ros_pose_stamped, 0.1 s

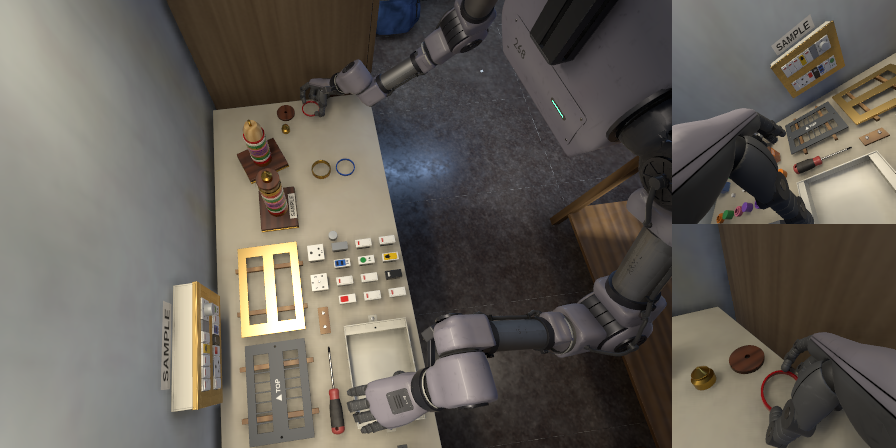R 342 -499 13, 44 17 -88, 28 -96 -5, 31, tips 14 15 114, 24 77 115, 5 44 65, -12 41 58, -27 38 53. L 433 359 258, 0 0 -100, -100 0 0, 96, tips 15 12 123, 26 -105 124, 5 -106 125, -16 -106 122, -40 -102 103. Base. Camera 505 304 1062, -11 -34 -93, -95 30 0
right_pose: {position: {x: 0.3425, y: -0.4995, z: 0.0130}, orientation: {x: -0.961, y: -0.132, z: -0.235, w: 0.057}}
right_gripper: {position: 0.0312}
right_thumb: {thumb_x: 0.0144, thumb_y: 0.0145, thumb_z: 0.1139}
right_index: {index_x: 0.0235, index_y: 0.0774, index_z: 0.1146}
right_middle: {middle_x: 0.0050, middle_y: 0.0441, middle_z: 0.0647}
right_ring: {ring_x: -0.0116, ring_y: 0.0415, ring_z: 0.0576}
right_little: {little_x: -0.0274, little_y: 0.0385, little_z: 0.0528}
left_pose: {position: {x: 0.4332, y: 0.3590, z: 0.2583}, orientation: {x: -0.707, y: 0.707, z: 0.000, w: 0.000}}
left_gripper: {position: 0.0960}
left_thumb: {thumb_x: 0.0150, thumb_y: 0.0120, thumb_z: 0.1231}
left_index: {index_x: 0.0259, index_y: -0.1054, index_z: 0.1244}
left_middle: {middle_x: 0.0050, middle_y: -0.1062, middle_z: 0.1253}
left_ring: {ring_x: -0.0161, ring_y: -0.1063, ring_z: 0.1217}
left_little: {little_x: -0.0397, little_y: -0.1020, little_z: 0.1032}
base: {forward: 0.0000, left: 0.0000, turn_left: 0.000}

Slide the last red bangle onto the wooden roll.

right_pose: {position: {x: 0.3459, y: -0.4983, z: 0.0360}, orientation: {x: -0.961, y: -0.137, z: -0.235, w: 0.058}}
right_gripper: {position: 0.0164}
right_thumb: {thumb_x: 0.0174, thumb_y: 0.0365, thumb_z: 0.1079}
right_index: {index_x: 0.0215, index_y: 0.0573, index_z: 0.1066}
right_middle: {middle_x: 0.0050, middle_y: 0.0447, middle_z: 0.0645}
right_ring: {ring_x: -0.0116, ring_y: 0.0424, ring_z: 0.0566}
right_little: {little_x: -0.0272, little_y: 0.0387, little_z: 0.0525}
left_pose: {position: {x: 0.4331, y: 0.3590, z: 0.2583}, orientation: {x: -0.707, y: 0.707, z: 0.000, w: 0.000}}
